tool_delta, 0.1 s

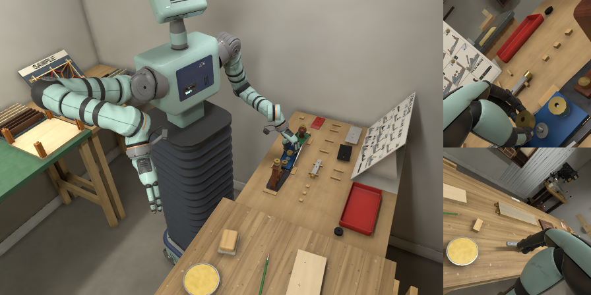R -209 662 614, 1 100 0, 29 0 -96, 81, tips 13 -10 103, 18 89 104, 3 90 105. L 272 1012 1190, 0 100 0, -86 0 52, 18, tips 14 -24 104, 20 -57 105, 5 -53 105. Base. Camera 1081, -3 63 77, 100 5 0

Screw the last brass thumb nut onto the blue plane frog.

R500500500500500500500 L499499507500500500485t499490497i499505499m500506498 B500500500
